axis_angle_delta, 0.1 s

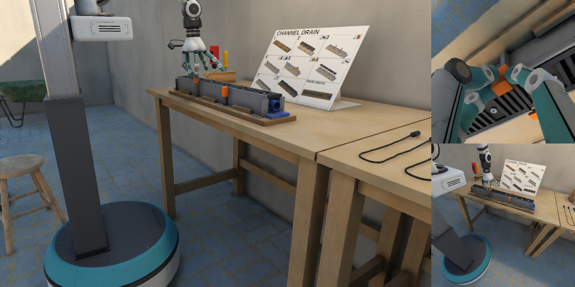R 419 -72 969, 2 -3 -100, 99 11 2, 154, tips 0 -20 147, 16 -5 150, 69 95 129, -68 95 130, -16 -5 150. Base. Camera -40 -1243 1100, 40 85 -34, 90 -43 -1

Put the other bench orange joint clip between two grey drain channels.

position: 0.1 0.0 -0.6; rotation: 0.77 0.51 0.39 0.1; gripper: 15.4; thumb: 0.0 0.0 0.0; index: -0.8 0.0 -0.3; middle: 0.0 0.0 0.0; ring: -0.1 0.1 0.0; little: 0.9 0.1 -0.4
base: 0.0 0.0 0.0
